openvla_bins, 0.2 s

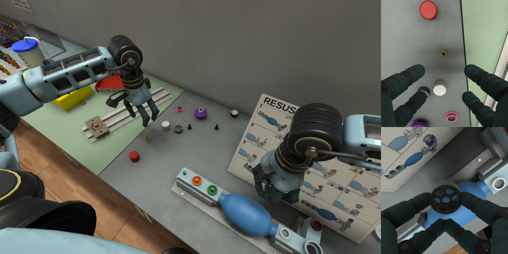R 187 148 449, 0 64 77, 30 73 -61, 27, tips 19 -20 129, 19 23 131, -19 5 130, -19 -4 130. L -158 -38 616, 0 64 77, -75 -51 42, 45, tips 19 30 131, 19 -30 131, -19 -30 131, -19 30 131. Base. Camera 583, 0 -64 -77

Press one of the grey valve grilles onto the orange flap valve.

128 128 128 128 128 128 28 128 128 128 128 128 128 128 128 128 128 128 128 128 128 128 128 128 128 102 128 128 128 128 128 128 128 128 128 128 128 128 138 117 144
